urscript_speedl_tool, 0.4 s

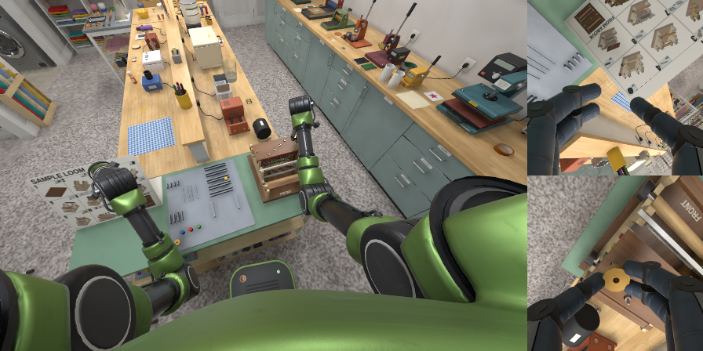R 168 648 622, 0 100 0, -46 0 -89, 17, tips 0 -18 145, 12 16 146, -12 15 146. L -539 574 351, -35 82 45, -83 -49 26, 30, tips 0 24 145, 12 -23 147, -12 -23 147. Base. Camera 899, 0 85 52, 100 0 0

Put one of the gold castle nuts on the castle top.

speedl(in_tool([-0.002, -0.007, 0.056, -0.08, 0.01, 0.00]), a=5) # right
rq_move(251) # right
set_thumb([0.000, 0.000, 0.000]) # right
set_index([0.000, 0.000, 0.000]) # right
set_middle([0.000, 0.000, 0.000]) # right
speedl(in_tool([0.000, 0.000, 0.000, 0.00, 0.00, 0.00]), a=5) # left
rq_move(192) # left
set_thumb([0.000, 0.000, 0.000]) # left
set_index([0.000, 0.000, 0.000]) # left
set_middle([0.000, 0.000, 0.000]) # left
set_base([0.000, 0.000, 0.000])
